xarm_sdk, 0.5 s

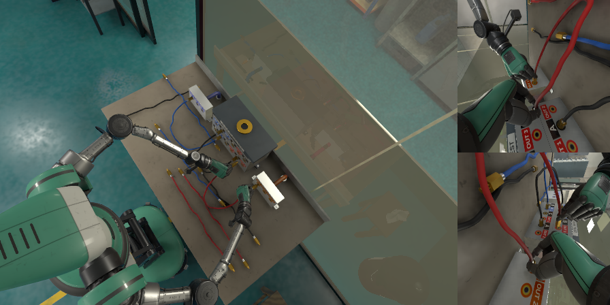R 678 -153 72, 79 -2 -61, 2 100 0, 0, tips 15 36 124, 16 57 125, 6 45 63, -10 43 56, -22 42 51. L 643 -5 120, 81 1 -59, -1 100 1, 0, tips 15 -38 124, 16 -58 126, 7 -45 63, -10 -43 56, -22 -42 51. Base. Camera 318 -263 1354, 28 24 -93, 81 -58 9
right.set_servo_cartesian([677.8, -153.0, 72.1, -179.9, 52.1, 178.8])
right.set_gripper_position(0)
right.move_thumb(15.3, 36.0, 123.9)
right.move_index(16.0, 56.6, 124.9)
right.move_middle(6.4, 45.4, 62.9)
right.move_ring(-10.2, 42.8, 55.9)
right.move_little(-22.3, 42.1, 50.8)
left.set_servo_cartesian([643.3, -4.8, 120.3, 178.8, 53.9, 179.5])
left.set_gripper_position(0)
left.move_thumb(15.4, -37.8, 124.1)
left.move_index(15.7, -58.4, 125.6)
left.move_middle(6.8, -44.6, 62.6)
left.move_ring(-10.3, -42.9, 56.3)
left.move_little(-21.9, -41.7, 51.4)
base.move(0.0, 0.0, 0.0)

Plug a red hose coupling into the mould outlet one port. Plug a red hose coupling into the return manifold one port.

right.set_servo_cartesian([697.2, -157.0, 73.6, -179.8, 52.2, 178.9])
right.move_thumb(16.4, 49.8, 119.0)
right.move_index(18.1, 43.9, 120.0)
right.move_middle(6.4, 45.4, 62.8)
right.move_ring(-10.3, 42.9, 55.7)
right.move_little(-22.0, 42.2, 50.7)
left.set_servo_cartesian([643.2, -4.7, 120.4, 178.9, 53.9, 179.5])
left.move_thumb(16.4, -51.6, 119.1)
left.move_index(18.0, -43.8, 120.5)
left.move_middle(6.7, -44.8, 63.3)
left.move_ring(-10.5, -43.2, 56.1)
left.move_little(-21.4, -40.9, 52.2)
base.move(-0.2, 0.0, 0.0)
